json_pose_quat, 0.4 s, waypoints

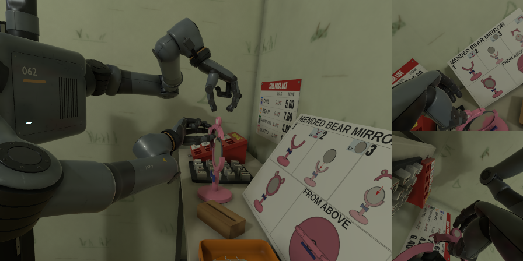R 495 218 180, 90 44 6, -43 84 33, 31, tips 17 23 123, 26 70 125, 6 70 125, -14 43 56. L 537 153 271, 7 -1 -100, -96 -28 -7, 29, tips 17 -24 123, 26 -70 125, 6 -70 124, -13 -40 67. Base. Camera 577 -504 309, -16 97 -17, 98 18 7
{"right": {"position": [0.495, 0.218, 0.180], "rotation": [0.673, -0.042, 0.684, 0.279], "gripper": 0.031, "thumb": [0.017, 0.023, 0.123], "index": [0.026, 0.070, 0.125], "middle": [0.006, 0.070, 0.125], "ring": [-0.014, 0.043, 0.056]}, "left": {"position": [0.537, 0.153, 0.271], "rotation": [0.017, -0.799, 0.601, -0.032], "gripper": 0.029, "thumb": [0.017, -0.024, 0.123], "index": [0.026, -0.070, 0.125], "middle": [0.006, -0.070, 0.124], "ring": [-0.013, -0.040, 0.067]}, "base": [0.000, 0.000, 0.000]}

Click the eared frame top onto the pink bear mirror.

{"right": {"position": [0.503, 0.206, 0.193], "rotation": [0.644, 0.048, 0.689, 0.329], "gripper": 0.016, "thumb": [0.018, 0.032, 0.121], "index": [0.026, 0.064, 0.124], "middle": [0.006, 0.065, 0.123], "ring": [-0.013, 0.042, 0.057]}, "left": {"position": [0.537, 0.152, 0.271], "rotation": [0.017, -0.799, 0.601, -0.033], "thumb": [0.017, -0.023, 0.123], "ring": [-0.013, -0.040, 0.068]}}
